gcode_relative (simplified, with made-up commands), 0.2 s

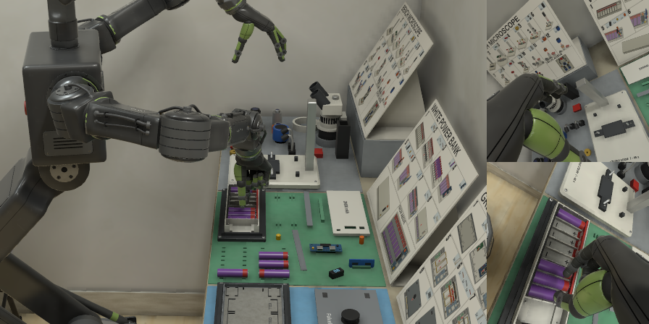R 414 -174 845, -8 -24 -97, 39 89 -25, 12, tips 15 28 125, 15 66 126, 7 44 66, -10 42 59, -22 41 53. L 490 68 1117, 0 0 -100, -100 0 0, 96, tips 15 12 123, 21 -106 124, 4 -106 125, -13 -107 122, -28 -104 102. Base. Camera 112 -1842 1743, 16 89 -43, 98 -17 1

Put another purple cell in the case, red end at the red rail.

T1 G91 G1 X1.6 Y-24.6 Z3.8 A1.2 B-0.4 C-14.5 S12.1
T1 M100 (middle) 0.0 0.3 1.1
T1 M100 (ring) 0.0 -0.6 1.7
T1 M100 (little) -0.1 -0.1 1.1
T2 G91 G1 X-0.1 Y-0.4 Z0.0
